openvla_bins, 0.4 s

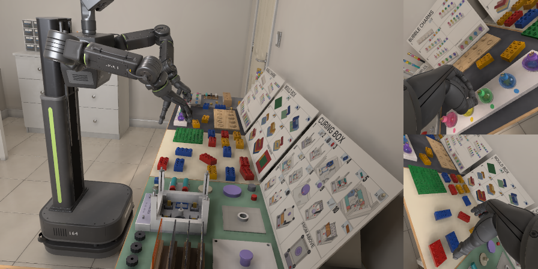R -95 -49 1063, -8 93 37, 88 -11 46, 81, tips 13 -10 103, 18 89 104, 3 90 105, -11 90 102, -24 88 86. L -94 -166 1626, -5 93 36, -100 -4 -4, 0, tips 15 -32 89, 16 -47 91, 6 -37 60, -8 -34 53, -18 -33 48. Base. Camera 515, 8 -93 -36

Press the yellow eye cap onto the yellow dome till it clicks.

128 128 128 128 128 128 255 128 128 128 128 128 128 128 128 128 128 128 128 128 128 128 129 115 157 128 130 129 0 128 128 128 128 128 128 128 128 128 128 128 128 128 128 128 128 128 128
